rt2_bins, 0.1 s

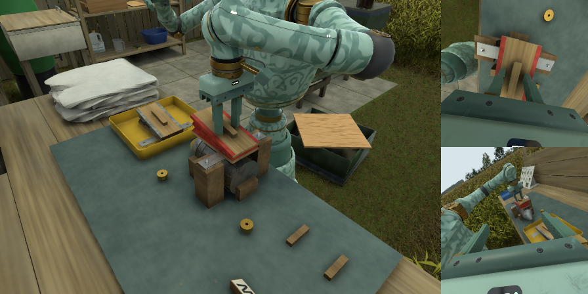R 402 -58 1237, 5 98 -21, 99 -8 -13, 110. L 443 432 1065, 0 3 -100, 97 24 1, 39. Base. Camera 683 891 1397, -35 -71 -61, -90 44 0

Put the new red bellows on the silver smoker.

0 128 128 128 128 128 128 0 128 128 128 128 128 128 150 128 128 128
